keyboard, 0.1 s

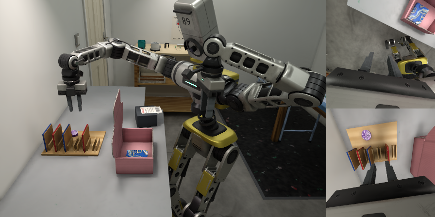R -365 496 968, 1 100 0, 99 -1 13, 27. L 153 358 715, 0 100 0, -21 0 98, 40. Base. Camera 698, 2 45 89, 100 -4 0

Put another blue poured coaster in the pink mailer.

R> a15 f14 s5 e2
